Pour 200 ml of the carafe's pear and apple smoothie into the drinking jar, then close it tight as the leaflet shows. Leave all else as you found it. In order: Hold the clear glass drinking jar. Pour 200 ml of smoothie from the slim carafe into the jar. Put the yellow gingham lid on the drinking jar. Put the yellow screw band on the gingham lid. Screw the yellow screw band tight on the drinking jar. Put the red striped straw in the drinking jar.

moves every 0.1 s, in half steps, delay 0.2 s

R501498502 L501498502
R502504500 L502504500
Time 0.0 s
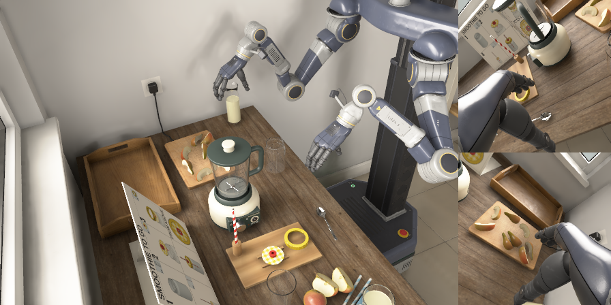C540 R486705587500600500410500457096t515488623i521606624m504606625r487607622l472604602e544719615 L558720503500600500590500543096t515512623i521394624m504394625r487393622l472396602e636710476

R502518500e502518500 L502518500e500518500
R502534500e500534500 L502534500e498534500
R501538502e498540500 L501540502e496542499
R501532502e496534499 L500532502e496536499
R501518502e498522500 L502518500e497522497
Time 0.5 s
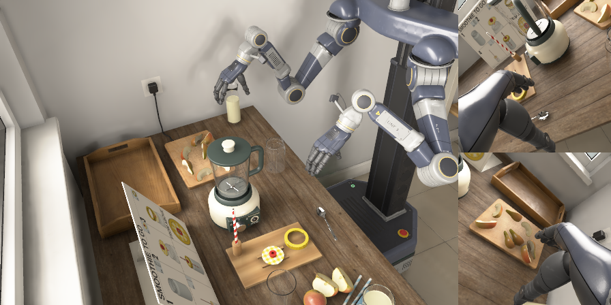C540 R486711587500600500410500457096t515488623i521606624m504606625r487607622l472604602e545723615 L558726503500600500590500543096t515512623i521394624m504394625r487393622l472396602e637714476

hold
hold
R502500500
hold
hold
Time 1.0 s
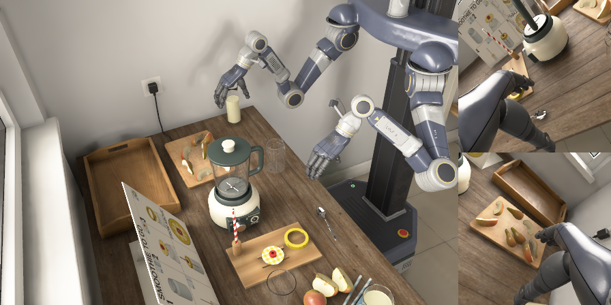C540 R486714588500600500410500457096t515488623i521606624m504606625r487607622l472604602e544728615 L558729503500600500590500543096t515512623i521394624m504394625r487393622l472396602e636719476

R505504495492510498500 L500500500505500503500
R510508486485520494500 L497498497511500505500
R517516471479532493500 L491498494518500509500
R525528459473540493500 L484498492524502512500
R530534456470544497500 L478500490527502515500
R532534463468544498500 L473502491531500516500
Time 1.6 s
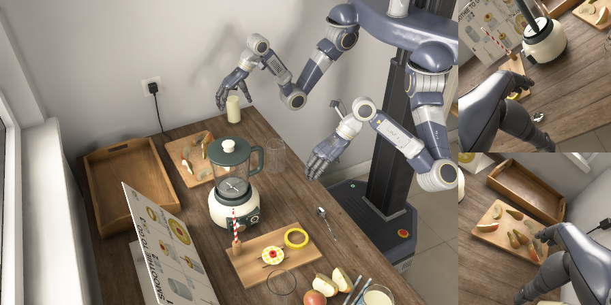C540 R488716583503599490404500471096t515488623i521606624m504606625r487607622l472604602e548731613 L556729502496600509590500543096t515512623i521394624m504394625r487393622l472396602e639722478

R532536473467544500500 L470504495533500516500
R531536485468546502500 L469506499531502516500
R532534498467546506500 L468508502531500516500e506524526
R531532510467544508500 L469510507533500516500
R527528523468544511500 L472514512533500516500
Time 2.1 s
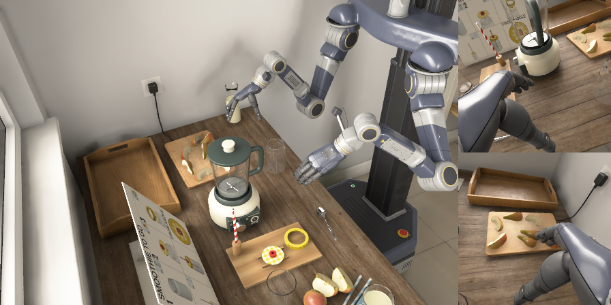C540 R496726573493592461401498514096t515488623i521606624m504606625r487607622l472604602e567742613 L548730501483591537591500541096t515512623i521394624m504394625r487393622l472396602e643730485

R524526535470544513500 L473516516531500516500
R521526547471544517500 L474518520532502514500
R518524558472546520500 L475522525532502514500
R515520572474546520500 L478524530533500516500
R513518581476544523500 L479526534533500516500
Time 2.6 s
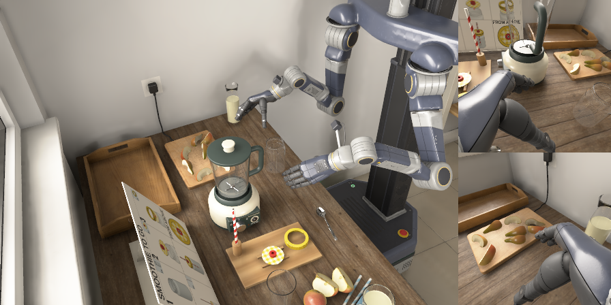C540 R502733579461574445416497554096t515488623i521606624m504606625r487607622l472604602e591750628 L539733505472572564591500541096t515512623i521394624m504394625r487393622l472396602e644737495

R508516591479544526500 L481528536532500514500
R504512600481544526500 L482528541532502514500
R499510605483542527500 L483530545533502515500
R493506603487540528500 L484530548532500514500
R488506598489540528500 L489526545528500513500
